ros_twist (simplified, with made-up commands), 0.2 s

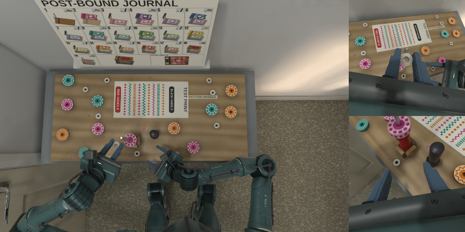R 390 121 130, 39 61 -69, 84 -54 0, 60. L 428 233 332, 65 -30 -70, -41 -91 0, 23. Base. Camera 411 47 1185, 13 -1 -99, -1 -100 1

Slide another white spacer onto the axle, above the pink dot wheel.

right_twist: {linear: {x: -0.063, y: -0.227, z: -0.049}, angular: {x: -0.03, y: -0.03, z: 0.06}}
right_gripper: {position: 0.037}
left_twist: {linear: {x: 0.000, y: 0.000, z: 0.000}, angular: {x: 0.00, y: 0.00, z: 0.00}}
left_gripper: {position: 0.000}
cmd_vel: {linear: {x: 0.000, y: 0.000}, angular: {z: 0.00}}
